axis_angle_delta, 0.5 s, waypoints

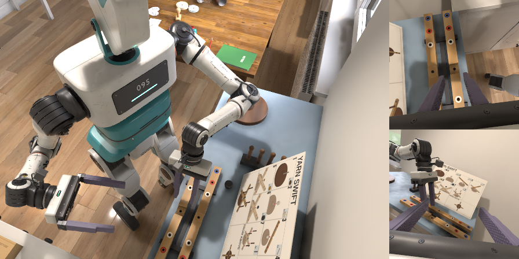R 309 -264 1049, 75 64 -19, 66 -72 19, 128. L 386 -73 911, 15 -34 -93, -92 -39 0, 47. Base. Camera 660 -315 1810, -40 42 -81, 72 70 1

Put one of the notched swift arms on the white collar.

right position: 0.0 0.0 0.0
left position: 0.0 -0.4 -5.2
